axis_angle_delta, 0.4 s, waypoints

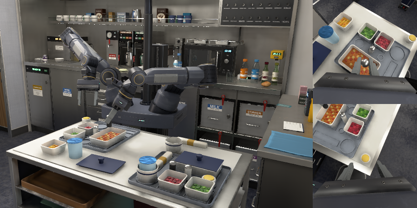R 357 -164 102, 42 18 -89, 40 -92 1, 69. L 537 71 103, 23 -49 -84, -91 -42 0, 21. Base. Camera 1530 688 491, -90 -36 -26, -38 93 2

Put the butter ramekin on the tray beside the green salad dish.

right position: -0.4 -0.5 -0.9; rotation: -0.06 0.84 0.54 1.0
left position: -5.3 -6.0 -1.9; rotation: -0.04 -0.01 -1.00 10.3; gripper: 1.6
base: 0.0 0.0 0.0
